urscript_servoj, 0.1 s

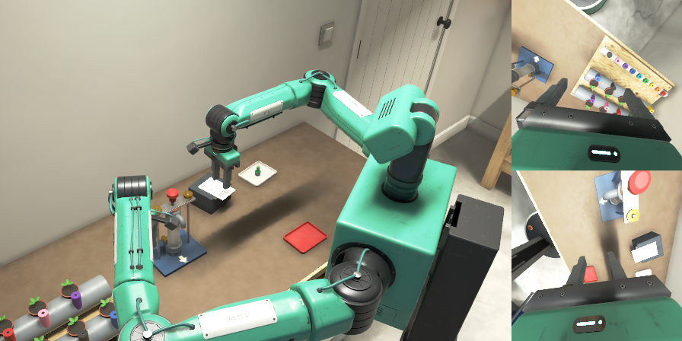R joints 93 38 -89 105 -87 93 4, 560 -150 325, -1 -1 -100, 90 -44 -1, 42. L joints 91 47 -82 103 92 -98 55, 585 241 350, 0 0 -100, 0 100 0, 110. Torso joints 721. Base. Camera 14 989 1346, 28 -74 -61, -91 -41 7
servoj([1.6230, 0.6673, -1.5464, 1.8398, -1.5108, 1.6280, 0.0634]) # right
rq_move(157) # right
servoj([1.5827, 0.8269, -1.4303, 1.7910, 1.6099, -1.7137, 0.9675]) # left
rq_move(0) # left
set_torso([0.721])
set_base([0.000, 0.000, 0.0000])

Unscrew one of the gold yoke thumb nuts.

servoj([1.6311, 0.6535, -1.5663, 1.7866, -1.5118, 1.6076, 0.4767]) # right
servoj([1.5871, 0.8265, -1.4279, 1.7900, 1.6142, -1.7184, 0.9676]) # left
set_torso([0.718])
set_base([0.000, 0.000, 0.0005])
